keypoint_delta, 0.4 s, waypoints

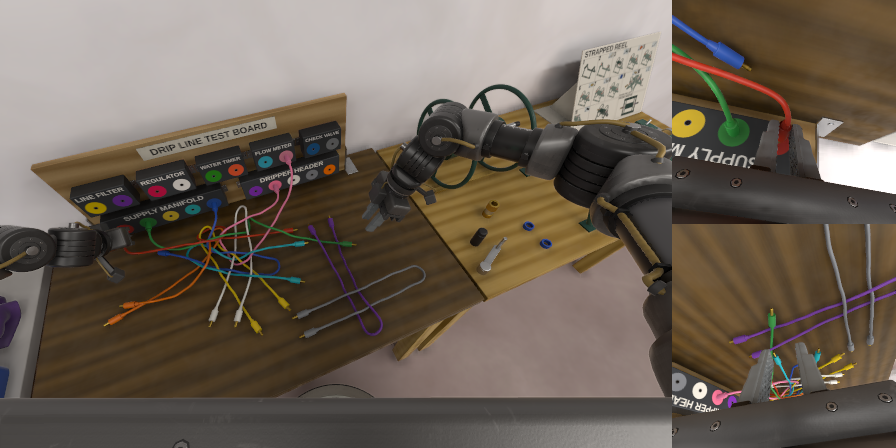R 84 584 429, -41 91 -7, 17 0 -98, 28. L -570 651 411, -24 79 56, -92 0 -39, 14. Base. Head 0 54. Camera 724, 0 81 58, 100 0 0

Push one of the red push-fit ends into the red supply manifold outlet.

R500500500 L497496506519508494493507484 B500500500
